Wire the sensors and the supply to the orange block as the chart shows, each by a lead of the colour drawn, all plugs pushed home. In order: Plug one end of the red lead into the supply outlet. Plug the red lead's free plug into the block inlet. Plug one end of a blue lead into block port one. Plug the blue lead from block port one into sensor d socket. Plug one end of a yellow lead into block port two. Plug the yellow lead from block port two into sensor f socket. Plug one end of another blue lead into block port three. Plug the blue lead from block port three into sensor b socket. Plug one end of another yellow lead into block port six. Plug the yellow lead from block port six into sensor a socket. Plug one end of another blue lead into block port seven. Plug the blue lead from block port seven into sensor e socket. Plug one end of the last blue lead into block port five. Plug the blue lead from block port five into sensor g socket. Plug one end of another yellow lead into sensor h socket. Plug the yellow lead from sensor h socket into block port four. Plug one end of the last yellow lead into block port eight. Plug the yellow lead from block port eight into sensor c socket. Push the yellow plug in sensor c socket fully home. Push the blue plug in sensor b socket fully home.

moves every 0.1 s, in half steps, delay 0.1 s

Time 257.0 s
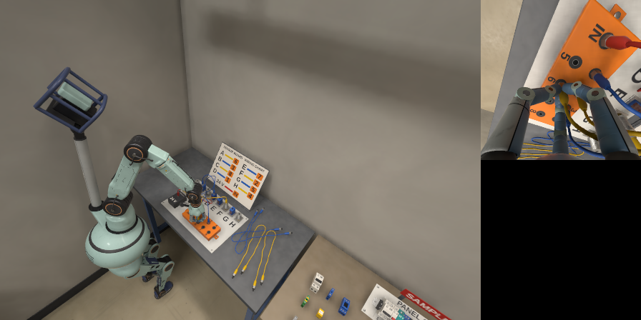C539 R463778446502600500566499575003t500493644i508506645m489505645e400654451

R495518495
R497520495
R500520498
R498522498
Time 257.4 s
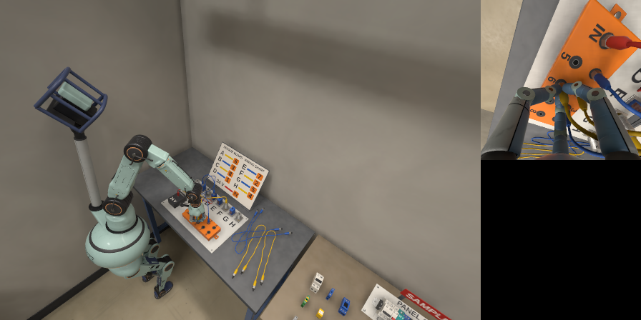C539 R463778446502600500566498575003t500493644i509506645m490505645e401654451

R496522499
R496520499
R496518499
R496516499
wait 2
R496510499t500522484i468480470m533482471
R496504499t500508494i483489487m518491487
